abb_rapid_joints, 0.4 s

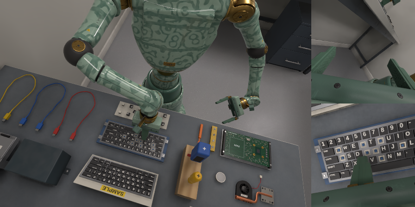R joints 90 20 -109 94 -142 82 71, 521 -83 890, 33 -6 -94, -19 -98 0, 0. L joints -8 43 -19 57 -55 93 -137, 282 331 747, 46 -88 -9, -74 -44 51, 110. Torso joints 354. Base. Camera 786 -64 1658, -49 2 -87, -8 99 7
T_ROB_R: MoveAbsJ [90.2,20.2,-109.2,93.8,-141.9,82.1,70.5], vmax, fine, tool0;
T_ROB_R: g_MoveTo 0.0;
T_ROB_L: MoveAbsJ [-8.4,42.6,-19.3,56.9,-54.7,93.2,-137.5], vmax, fine, tool0;
T_ROB_L: g_MoveTo 110.0;
Set_torso [354.1];
Set_base [0.0,0.0,0.0];

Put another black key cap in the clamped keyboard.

T_ROB_R: MoveAbsJ [91.4,18.0,-110.9,107.2,-149.1,90.2,82.6], vmax, fine, tool0;
T_ROB_R: g_MoveTo 28.3;
Set_base [0.1,0.0,0.0];
